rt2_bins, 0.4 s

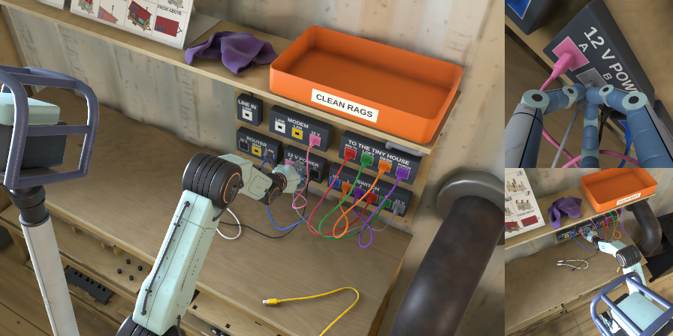R 713 21 148, 87 -2 -49, 17 -93 34, 4, tips 0 -13 146, 4 3 142, -9 8 145. Base. Camera -349 -456 1298, 61 37 -70, 52 -85 0

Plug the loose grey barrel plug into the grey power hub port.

0 128 128 128 128 128 128 255 128 129 128 127 127 127 129 128 127 128 128 128
